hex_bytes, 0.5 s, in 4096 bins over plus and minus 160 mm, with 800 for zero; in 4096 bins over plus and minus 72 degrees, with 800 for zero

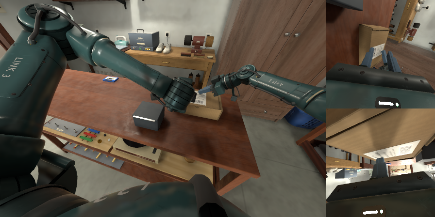R 207 321 505, -63 65 43, -48 11 -87, 0. L 87 261 380, 24 55 80, 18 -83 52, 38. Base. Head 17 41. Camera 414, 0 66 75, 100 0 0

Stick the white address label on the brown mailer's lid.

8B48DD859800800800FEFE6297D5B991C7E88E40C4800800800800800
